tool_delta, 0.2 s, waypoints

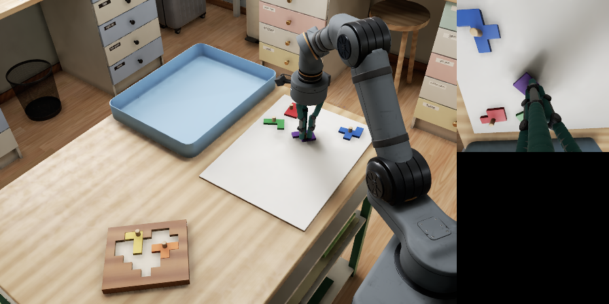R 186 923 1054, 0 100 0, 17 0 -99, 11. Camera 957, -3 68 73, 100 5 0

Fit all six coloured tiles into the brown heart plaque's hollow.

R500500500500500500496
